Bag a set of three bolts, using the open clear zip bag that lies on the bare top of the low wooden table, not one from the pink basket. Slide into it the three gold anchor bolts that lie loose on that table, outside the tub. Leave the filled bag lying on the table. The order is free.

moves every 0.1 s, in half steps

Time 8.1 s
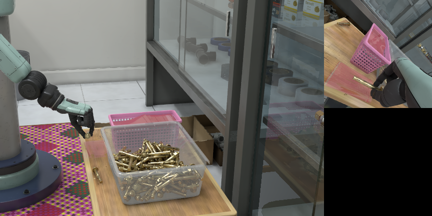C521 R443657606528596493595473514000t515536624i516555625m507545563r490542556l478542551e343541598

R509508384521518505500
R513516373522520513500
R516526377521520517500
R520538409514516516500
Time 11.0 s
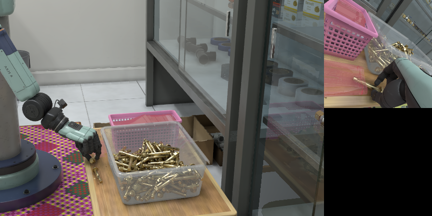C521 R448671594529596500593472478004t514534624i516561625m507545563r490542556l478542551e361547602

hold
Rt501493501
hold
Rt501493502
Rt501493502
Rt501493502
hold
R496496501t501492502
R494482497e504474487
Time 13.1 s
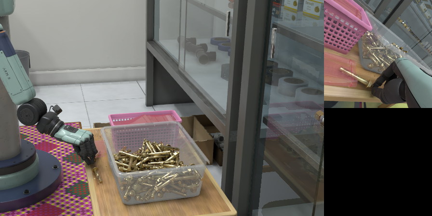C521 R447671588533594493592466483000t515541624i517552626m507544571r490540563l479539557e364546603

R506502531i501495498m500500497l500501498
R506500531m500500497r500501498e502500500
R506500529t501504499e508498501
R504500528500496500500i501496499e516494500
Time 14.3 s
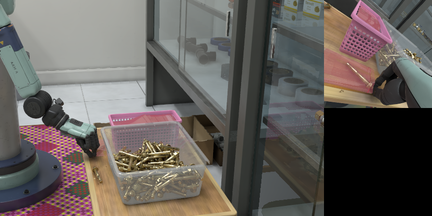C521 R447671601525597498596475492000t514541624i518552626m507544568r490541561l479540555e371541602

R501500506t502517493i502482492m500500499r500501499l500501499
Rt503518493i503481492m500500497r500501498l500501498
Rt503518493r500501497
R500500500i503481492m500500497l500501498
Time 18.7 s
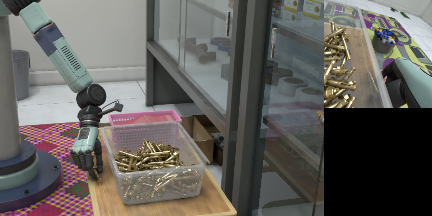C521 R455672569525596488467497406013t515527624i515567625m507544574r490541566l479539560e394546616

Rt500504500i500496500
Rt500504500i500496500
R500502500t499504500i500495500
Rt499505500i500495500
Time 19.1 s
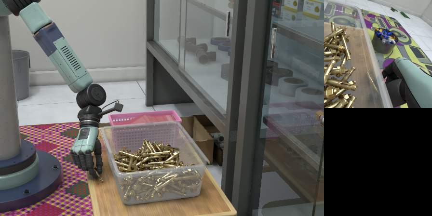C521 R455672569525596488467497406007t515531625i515562626m507544574r490541566l479539560e394547616

Ri500495500
Rt500506500i501494500
Rt500504499i501496499
Rt501511496i502490496m500500498r500500498l500500498
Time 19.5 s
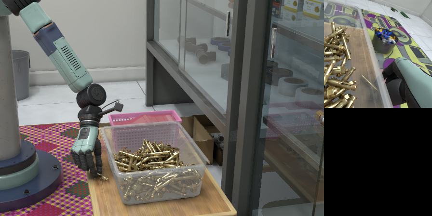C521 R455671569525596488467497406002t515534625i516558626m507544574r490541566l479539560e394546616

Rt501517493i502485493m500500497r500500497
Rt501517493i502485493l501500497
Rt501511497i502490497m500500497r500500497l501500497
Rt501506499i501495499m500500497r500500497
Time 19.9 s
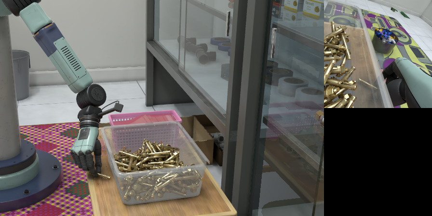C521 R455672569525596488467497406000t515536624i516556625m507544570r490540562l479539556e394547616

Rm500500497l500500498
Rt502507498i501493498m500500497r500500497l500500498
Rt502506498i501494498m500500497l500500498
Rm500500497r499501497l500501498
Rm500500497l500501498
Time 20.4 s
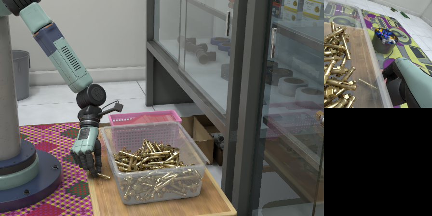C521 R455672569525596488467497406000t515536624i516557625m507544566r490541558l479540553e394547616

R500498500m500500497l500501498
R500494500m500501498r500501499
R500490500
R498488500500496500500t501507498i500493498r500501499l500501499
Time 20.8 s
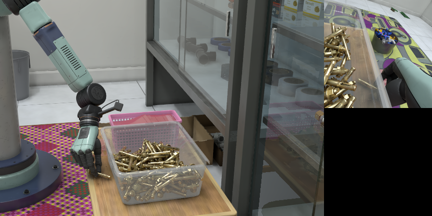C521 R455671569525596488467497406000t515536624i516557625m507545563r490542557l478541552e394546616

R498490502500486500500
R496494503500468500500
R495500505498450500500
R489504508498440500500
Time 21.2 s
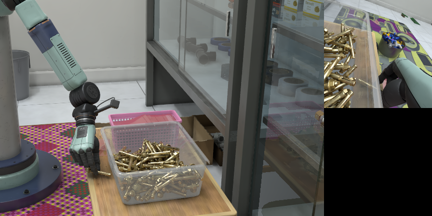C521 R454670570527596492485497401000t515536624i516557625m507545563r490542556l478542551e392542613

R489504510500436500500
R492502513500436500500e463480469
R494502513500434500500
R496500515500434500500
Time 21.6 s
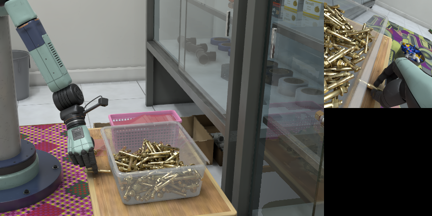C521 R453670572528596502521496402000t515536624i516557625m507545563r490542556l478542551e387539608

R496502517500434500500t502509498i501491497r500501499
R496500519502434500500t502511497i502489496m500500499
R495500521502434500500t502513496i502487495
R494500519502434500500t503514495i503485494
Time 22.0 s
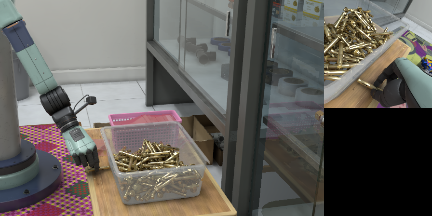C521 R452671576524596513556497417000t516537624i516556625m507545563r490543556l478542551e377540604

R494498515500442498500t503516494i503484493
R495498509500458498500t503517494i503483493e419544499
R495498505500472498500e456524502
R496502503500480498500t499510496i501490496e492506501
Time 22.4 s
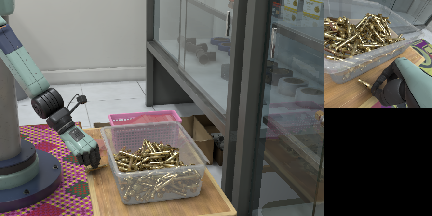C521 R451670578521596518574497433000t518542623i517551624m507545562r490543556l478542551e364546602

R497502504500484498500t499511495i502489495m500500501e504498499
R497504506500484500500t497496501i499505501m499499512r500497510l501497508e520490499
R499504510500484500500t498503499i500498499m499499510r500497509e536480499
R499504510500478500500t499508497i501492497m500500505r500499505l501499504e559470502
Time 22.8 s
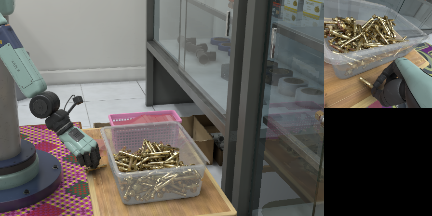C521 R451670578519596520580496440000t516541623i517553624m506544572r490540564l479539558e366544602

R498502514500466500500t500504499i501496499m500500498r500501498l500501498e584464509
R497504521502450500500t500502499r500501498l500501498e595470519
R496504527502440500500i500497499r500500499l500500499
R496502529502434500500
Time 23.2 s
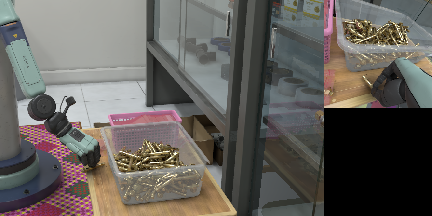C521 R449671581514596524593496463000t516540623i517553624m506543569r490541562l478540556e379539604

R496500529500434498500
R496500531498434498500
R494500531497434496500
R494502529497438496500
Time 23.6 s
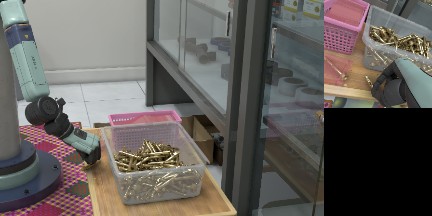C521 R448670585505596526600495499000t516540623i517552624m506543569r490541561l478540556e386542609

R497502523497456496500
Rt500505499
R501504510t500506499i501497499m500500499r500501499l500500499
Rt500507498i501496499m500501498l500501499
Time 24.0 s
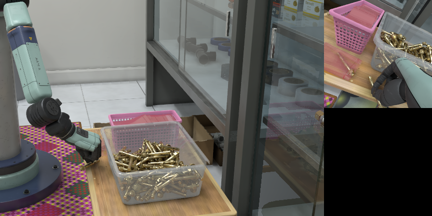C521 R447670587503597525599494514000t516540623i517551623m506543569r490541561l478540555e388545612

Rt500508497i501495498r500501498l500501498
Rt500509497i501494498m500501498
R501500504t500507498i500496499r500500498
R498492502t500503499i500499500r499500500
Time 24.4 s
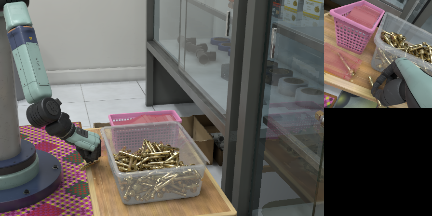C521 R447670587503597525599494514000t516541623i517551624m506545567r490542559l478541554e388545612

R496490501497512496500t500501499i500501500m500499501r500500501l501500501e484468474
R496488497493528493500t499494501i499507501m500500502r500500502l501499502
R493492493487544492500t499488501i498513501m500499506r500501504l501499503
R491492491485554490500t499487501i498514501r500499506l500499502
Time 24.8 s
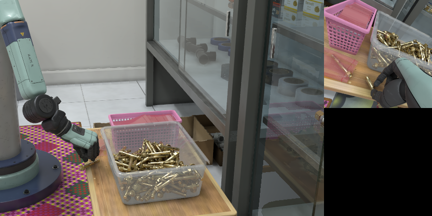C521 R447669586510598520600490499004t515533624i516560625m506544570r490542562l479540556e384539606

R489496491485554492500m500499505r500498504l500500502
R489496493485550492500m500500502r500498503l500500502e362522464
R493496493487546494500m500500502e337560486
R495494495489538493500m500500501l500500502e351570504
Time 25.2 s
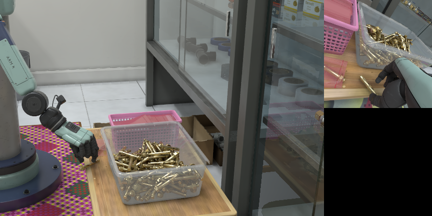C521 R445668585518598508595485471014t515527624i515567625m506543574r490540566l479540558e364540599

R495494495491532493500e399554512
R497496494491526495500
R496500497491524495500
R495502495492524497500
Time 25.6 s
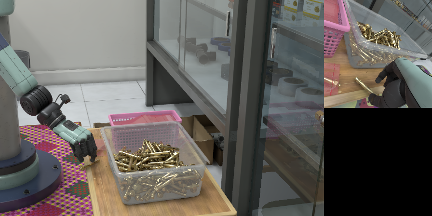C521 R445667584522598501588480458014t515526624i515567625m506543574r490540566l478540559e352546601

R495500495489532495500e555470492
R493500491487544494500e578466495
R491498493487540496500e570472499
R491500493e547484502
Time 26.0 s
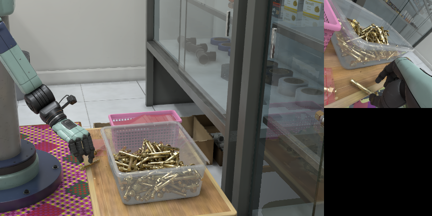C521 R444667582524597490577475441014t515526624i515567625m506543574r490540566l478540559e361542600

hold
hold
hold
R500510500
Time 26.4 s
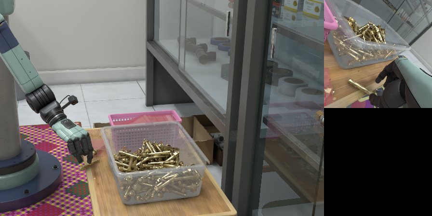C521 R444667582523597488576474440014t515526624i515567625m506543574r490540566l478540559e364541600

R498518500e515510508
R498524502e522514511
R498524500e528512512
R500522500e526510511
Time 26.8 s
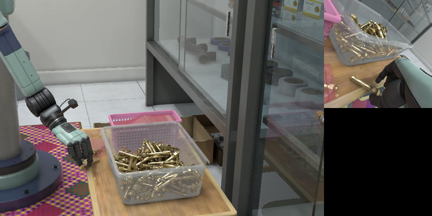C521 R443671582523597488576474440014t515526624i515567625m506543574r490540566l478540559e367542601

R500518498e524508511
Re517504508
R500506500
hold
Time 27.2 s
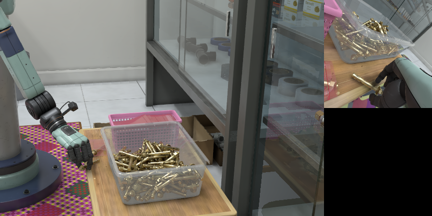C521 R443673582523597488576474440014t515526624i515567625m506543574r490540566l478540559e370543603

Rt500505500i500496500
hold
Ri500496500
Rt500504500i500496500
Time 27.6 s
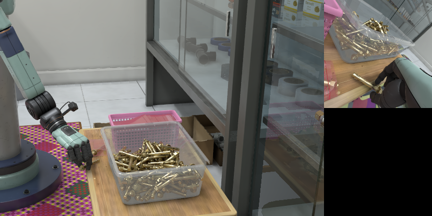C521 R443673582523597488576474440007t515531624i515564625m506543574r490540566l478540559e370543603

Rt500504500i500496500
Ri500496500
Rt500504500i500495500
Rt500504500i501495500
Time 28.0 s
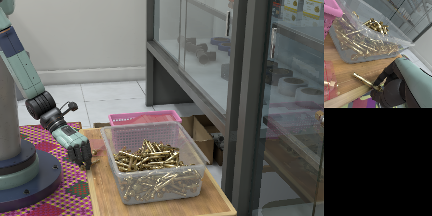C521 R443673582523597488576474440001t515535624i515560626m506543574r490540566l478540559e370543603

Rt500504500i501494500
Rt500504500i501493500
Rt500505498i501492497m500500499r500500499
Rt501512495i502485494m500500497r500500497l501500498
